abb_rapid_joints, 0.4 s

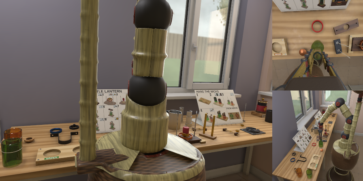R joints 16 -7 38 115 0 33 -18, 410 -105 185, 0 0 -100, 5 -100 0, 30. Torso joints 202. Base. Camera -538 235 486, 93 -32 -16, -32 -95 6
MoveAbsJ [15.6,-6.5,37.9,114.9,-0.1,33.4,-18.2], vmax, fine, tool0;
g_MoveTo 29.6;
Set_torso [201.6];
Set_base [0.0,0.0,0.0];

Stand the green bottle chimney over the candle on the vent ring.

MoveAbsJ [15.6,-7.0,37.4,115.0,-0.1,34.1,-18.1], vmax, fine, tool0;
g_MoveTo 18.0;
